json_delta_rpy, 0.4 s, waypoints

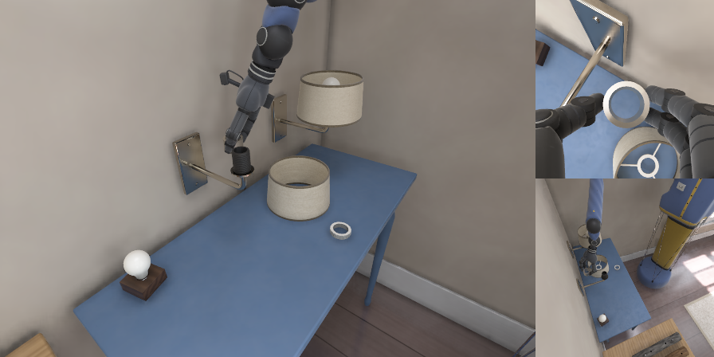R 1005 -199 1001, 43 3 -90, 6 -100 0, 46, tips 0 -35 176, 15 33 178, -15 34 178. Base. Camera 733 448 1323, 23 -81 -54, -97 -25 -3

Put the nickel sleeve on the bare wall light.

{"arm": {"position": {"x": -36.3, "y": 70.0, "z": 90.8}, "rotation": {"roll": -0.1, "pitch": 0.3, "yaw": 4.7}, "grip": 0.20, "thumb": {"thumb_x": 0.0, "thumb_y": 11.1, "thumb_z": -2.9}, "index": {"index_x": 0.0, "index_y": -9.7, "index_z": -1.9}, "middle": {"middle_x": 0.0, "middle_y": -9.6, "middle_z": -1.9}}}
